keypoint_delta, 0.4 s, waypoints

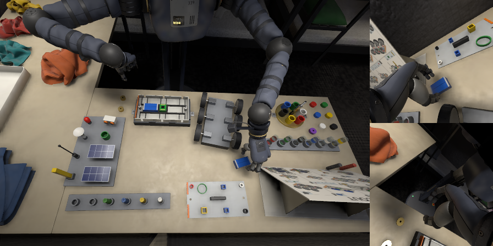R -227 611 559, 0 100 0, -1 0 100, 43, tips 15 18 124, 24 76 125, 7 76 125, -10 40 66, -21 39 59. L 297 688 196, 0 100 0, -27 0 96, 48, tips 15 -16 124, 23 -78 125, 6 -78 125, -10 -40 66, -21 -39 59. Base. Camera 744, 6 89 46, 100 -6 0

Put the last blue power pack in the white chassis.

R500500500500500495500500504t500500500m500499500l500500500 L499510500497500504501499495t500500500i500499500m500500500r500500500l500500500 B500500500
